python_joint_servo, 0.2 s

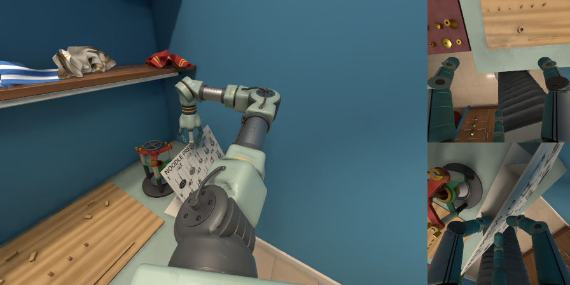R joints 61 116 -58 98 -114 113 -35, 192 -654 267, 0 0 -100, -96 27 0, 31, tips 0 -24 147, 20 12 146, -20 12 147. L joints 111 9 -89 90 -108 116 -46, 452 -29 325, 0 0 -100, 0 -100 0, 142, tips 0 82 147, 71 -41 147, -71 -41 147. Torso joints 378. Base. Head -84 32. Camera 34 -93 635, 9 -84 -53, -99 -10 0
right.servo_j([1.059, 2.033, -1.018, 1.719, -1.989, 1.974, -0.619])
right.gripper.move(0.031)
right.move_thumb(0.000, -0.024, 0.147)
right.move_index(0.020, 0.012, 0.146)
right.move_middle(-0.020, 0.012, 0.147)
left.servo_j([1.931, 0.157, -1.550, 1.571, -1.885, 2.017, -0.810])
left.gripper.move(0.142)
left.move_thumb(0.000, 0.082, 0.147)
left.move_index(0.071, -0.041, 0.147)
left.move_middle(-0.071, -0.041, 0.147)
torso.move(0.378)
base.move(0.000, 0.000, 0.000)
head.move(-1.466, 0.560)

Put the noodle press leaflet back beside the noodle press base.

right.servo_j([0.942, 2.073, -0.838, 1.673, -1.977, 2.089, -0.707])
right.gripper.move(0.067)
right.move_thumb(0.000, -0.044, 0.147)
right.move_index(0.038, 0.022, 0.146)
right.move_middle(-0.038, 0.022, 0.147)
left.servo_j([1.931, 0.158, -1.550, 1.572, -1.885, 2.016, -0.809])
